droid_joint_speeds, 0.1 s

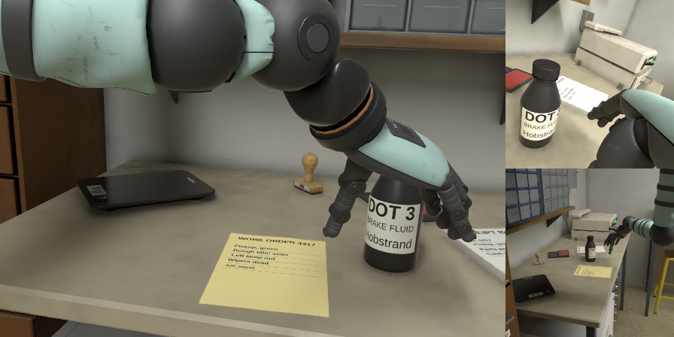R joints 34 0 92 -20 -44 27, 468 -187 1002, 28 20 -94, 82 -56 12, 96, tips 15 -12 123, 26 105 124, 5 106 125, -16 106 122, -40 102 103. Torso joints 537. Base. Camera 45 -416 1170, 68 69 -25, 72 -69 4

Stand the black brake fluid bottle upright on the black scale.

[-0.30, -0.07, 0.06, 0.59, 0.10, 0.43, 0.00, 0.000, 0.000, 0.000, 0.000, 0.000, 0.000, 0.000, 0.000, 0.000, 0.000, 0.000, 0.000, 0.000, 0.000, 0.000, 0.000, 0.000, 0.000, 0.00]
